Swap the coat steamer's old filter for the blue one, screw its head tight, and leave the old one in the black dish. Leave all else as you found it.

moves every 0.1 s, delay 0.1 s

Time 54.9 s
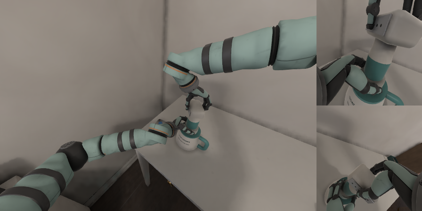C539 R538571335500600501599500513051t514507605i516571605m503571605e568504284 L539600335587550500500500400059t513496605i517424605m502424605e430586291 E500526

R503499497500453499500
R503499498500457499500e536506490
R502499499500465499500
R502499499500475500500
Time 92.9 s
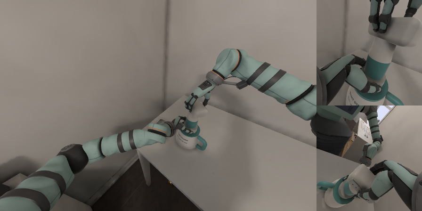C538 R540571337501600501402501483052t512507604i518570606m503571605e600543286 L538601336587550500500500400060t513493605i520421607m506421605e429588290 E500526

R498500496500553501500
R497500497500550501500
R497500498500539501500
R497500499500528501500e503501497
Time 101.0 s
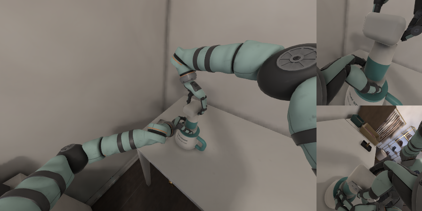C538 R538572338500600500547500412052t511507605i518570606m503572605e558518293 L538601336587550500500500400060t512494605i520422607m506422605e430588290 E500526

R503500497500554501500
R504500496500554501500t507547483
R504500496500553501500
R502500496500549501500
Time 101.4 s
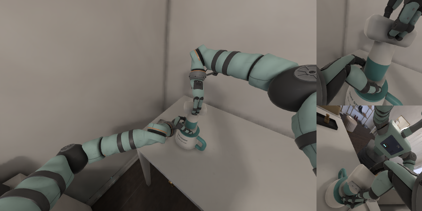C538 R539572338501600501468501405052t512507605i518570606m503572605e573527294 L538601336587550500500500400060t512494605i520422607m506422606e429588290 E500526

R501500496500544501500
R501500497500535501500
R500500497500526501500
R499499497500515501500
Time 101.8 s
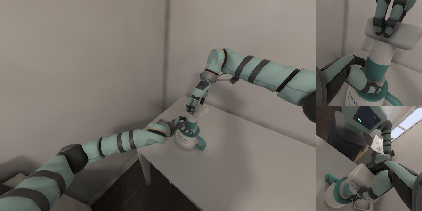C538 R540572337501600501417501444052t513507605i517570605m503571605e592533289 L537601336587550500500500400060t512494605i520421607m506421606e429588290 E500526

Lt505455486m499528494
hold
hold
R499499498t501526496i500484498m501492499
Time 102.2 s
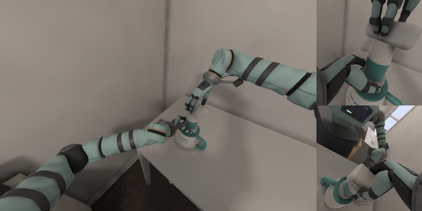C538 R540572337500600501411501455052t513507605i517570606m503571605e596534287 L538601336587550500500500400060t512494605i520421607m506421606e429588290 E500526

R499497498t499500500i500500501m500499500
R498491498t500499500i500501500m500501500
R498485498500499500500t500499500i500502500m500502500
R499481498500492500500t501500500i500502500m500502500
R499483499500484500500t500499500i500503500m500503500
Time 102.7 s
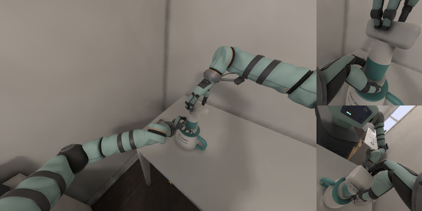C539 R540569337500600500411500454057t513503605i517572606m503573605e595533287 L538601336587550500500500400060t513494605i520421607m506421606e429588290 E500526

R498489500500474500500t500492499i500508500m500508500
R498496499500465499500t500490499i500511500m500513500
R499499498500458499500t500490500i500512499m500514500
R499499498500453500500m500508500
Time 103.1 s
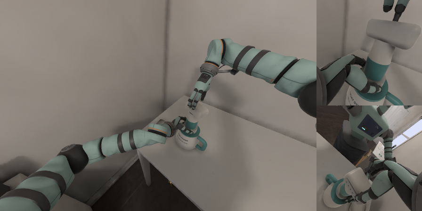C538 R540565338500600500435500424070t513498604i518580606m503581606e583528292 L538601336587550500500500400060t513494605i520421607m506421606e429588290 E500526

R498498498500452500500t500498500i500502499m500501499
R497498498501452499500i500499500m500497499
R498498497501451499500
R500498497500451499500m500499500
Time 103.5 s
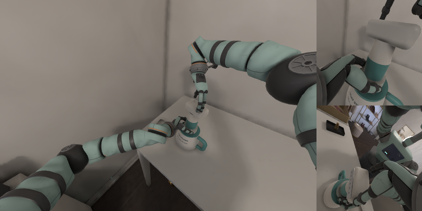C538 R540565338499600500502500400081t513493604i518586605m503587605e561519293 L538601336587550500500500400060t513494605i520421607m506422606e429588290 E500526

R501499497500451499500
R501499497500452499500
R500499498500452500500
R500499499501452500500
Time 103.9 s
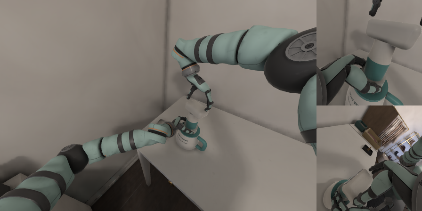C538 R540565337500600500570500428081t513493604i518586605m503586605e555511289 L538601336587550500500500400060t513494605i520421607m506422606e430588290 E500526

R500499499501452500500
R500498498500453500500
R500498498500457500500
R500499499500462500500
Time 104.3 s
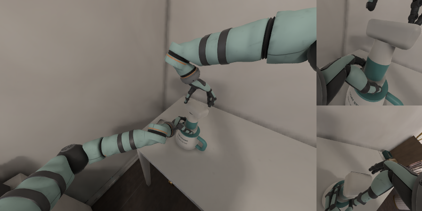C538 R540565337500600500600500495081t513493604i518586605m503586605e564503284 L538601336587550500500500400060t513494605i520421607m506422606e430588290 E500526

R499498499500468500500
R499498499500476500500
R500499499500487500500
hold
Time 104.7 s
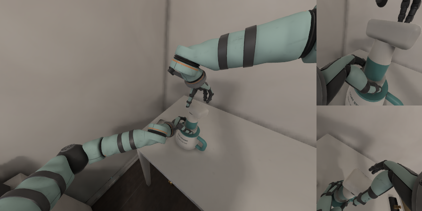C538 R540565338501600500590500544081t513493604i518586605m503586605e573500280 L538601336587550500500500400060t513494605i520421607m506422606e429588290 E500526

hold
R500506499t500505500i500496500m500496500 L499498500500499500500
R500514498t500510500i500491500m500491500 L499498499500498500500
R500515499t500514500i500488500m500487500 L499498499500500500500
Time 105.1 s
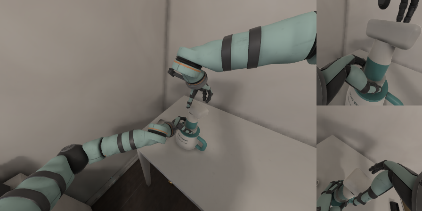C538 R540566337500600500588500547079t513494604i518585605m503585605e574501280 L538601336587550501501500400060t513494605i520421607m506422606e430588290 E500526

R500512499t499513500i500488500m500487500
R500507498t499513500i500488500m500488500 L500498500500501500500
R499502498500503500500t500504500i500498500m500499500
R499501498500510500500t501520498i500487499m500494499 L499498499
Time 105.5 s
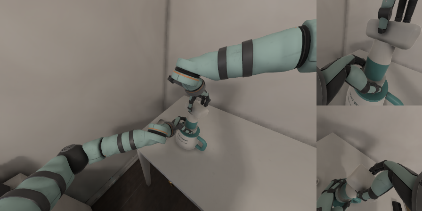C538 R540572337500600500589500547055t513507604i518573605m503574605e574503282 L538601336587550500500500400060t513494605i520421607m506422606e429588290 E500526

R499501497500518501500t503537491i499476497m501487498
R499500497500528501500t504545485i499469494m501483497
R499500497500537500500t504543486i499469494
R499500497500544500500t504545484i499467493m500481497
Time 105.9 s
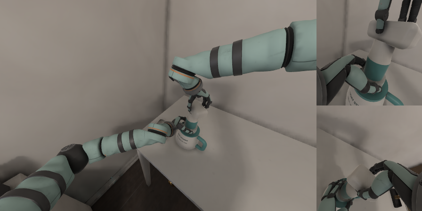C538 R540572337500600500598500521052t513509604i518573605m504574605e569504284 L538601336587550500500500400060t513494605i520421607m506421606e429588290 E500526

R499500496500548500500
R499500497500549500500
R498501497500549500500
R498501497500550500500
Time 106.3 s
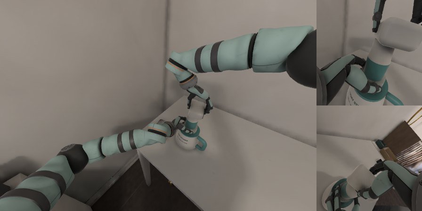C538 R540572336500600500588500453052t512509605i517573605m503573605e560510289 L538601336587550500500500400060t513494605i520421607m506421606e429588290 E500526

R498501498500550500500
R497501499500549500500
R498501499500550500500
R498501499500550500500
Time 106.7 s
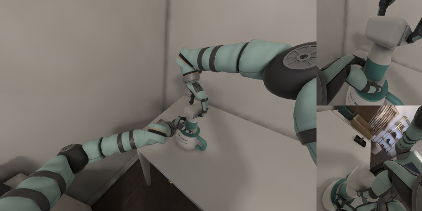C538 R539572336500600500532500405052t512509605i517573605m503574605e560517293 L538601336587550500500500400060t513494605i520421607m506421606e430588291 E500526

R499501500500550500500
R499502500501550501500
R499501500501549501500
R499501501500546501500 Lt505455486i498514501
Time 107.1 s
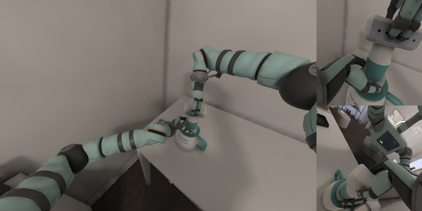C538 R538572336501600500459500409052t513509605i517573605m503574605e576524293 L538601336587550500500500400060t513494605i520421607m506422606e429588291 E500526

R499501502500541501500
R499501502500534500500
R499501501500527500500
R499501501501521500500t512544484m499479496
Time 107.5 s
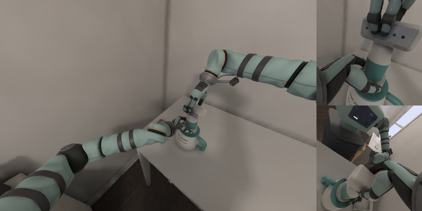C538 R538572336500600500414500448052t507510604i518572605m504575605e592527288 L538601336587550500499500400060t513494605i520421607m506421606e429588291 E500526

R500501502501517500500
R500502503500511500500t519544484m497478495
Rt521545484
Rt523545483
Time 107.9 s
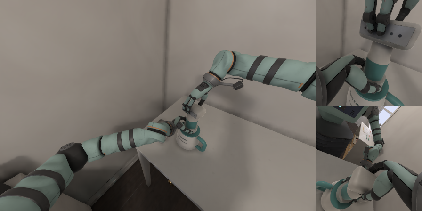C538 R538572336499600499405499468051t501510603i520571605m506575605e597527285 L538601336587550498498500400060t513493605i520420607m506421606e429587292 E500526

hold
R500502502501503499500t518536491i497477496m498482497 Lt503466493i498512501m499523496
R500502502501497499500t507513500i498492500m499494500 Lt501488500i499504501m500508500
R500502503501492499500t499500500i500501500m500501500 Lt500501500i500499500m500499500
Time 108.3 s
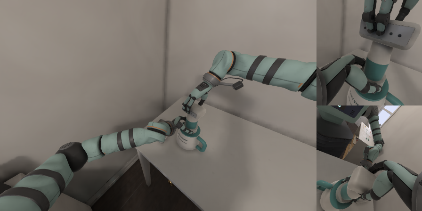C538 R538572336500600499406499467051t502510603i520571605m506575605e596527286 L538601336587550497497499400061t513493605i521420607m507421606e429586292 E500526

R500501503501495499500t498499499i500501500 Li500499500m500498500
R499500501t498499499i500501500m500502500 Lt499500500i500498500m500498500
R499497499t498499499i500502500m500503500 L497497498t499500500i500498500m500497500e498499500
R500493499t501495500i499505500m500506500 L495495496t499502499i500497499m500494500
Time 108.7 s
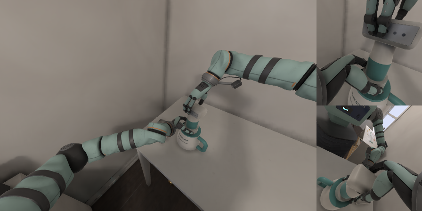C538 R538573336500600500409500459056t502507603i521573605m507577605e595527286 L538601336587550499499500400067t514498605i521418606m507419606e429587291 E500526

R500485499t506488500i498511499m498511500 L490493497t500509499i499496499m499492500
R499475498500500500500t508485501i497513499m498511500 L485491498t500514498i499495498m499494499
R499465498t508489501i497511499m498507500 L476485498t500509499
R499459499t506495500i499505499 L468480498t500502500i500496499
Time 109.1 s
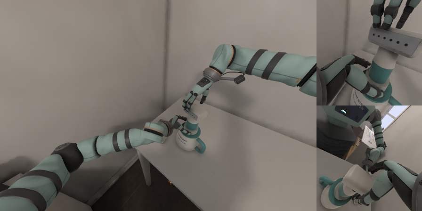C538 R538567336500600500409500459077t506497603i519584605m505587606e594524285 L534599335587550500500500400081t513507604i520415606m506412606e425586290 E500526

R498463498i500498501m499500500 L465478498t500498501e467479498
R498472498t502501500i500497501 L465479499t500498501i500496499m500501500
R499484498m499499500 L470482499m500502500
Ri500499500m499498499 L478486499m500503500
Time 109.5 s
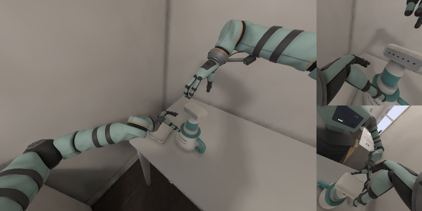C538 R538551336500600500409500459081t512492604i518587605m504590606e591518285 L519590335587550501500500400081t513509604i520412605m506411605e411578289 E500526

R501499499m500497500 L488491500t500499500
Li500502501
L500499499i500503501
Rm500499500
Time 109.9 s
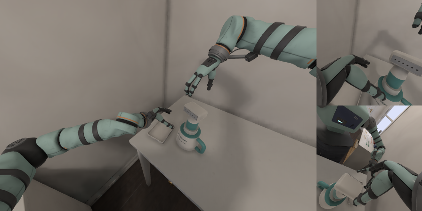C538 R538550336500600500409500459081t512493604i518586605m504587605e590518284 L513587335587550500500500400081t513507604i520411604m506414605e405574288 E500526

hold
hold
hold
hold
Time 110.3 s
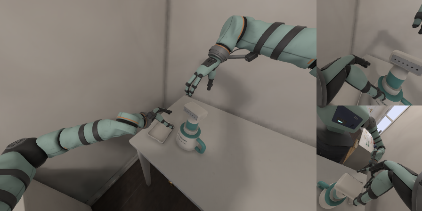C538 R538550336500600500409500459081t512493604i518586605m504586605e590518284 L513587335587550500500500400080t513507604i520415606m506414605e405575288 E500526

hold
hold
hold
hold
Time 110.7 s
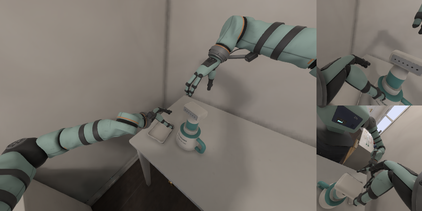C538 R538550336500600500409500459081t512493604i518586605m504586605e590518284 L513587335587550500500500400080t513507604i520415606m506414605e405575288 E500526

hold
hold
hold
hold
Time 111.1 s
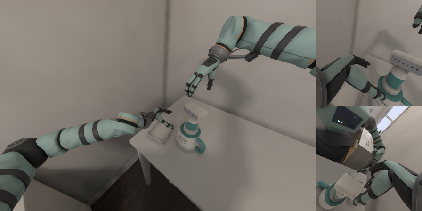C538 R538550336500600500409500459081t512493604i518586605m504586605e590518284 L513587335587550500500500400080t513507604i520415606m506414605e405575288 E500526

done
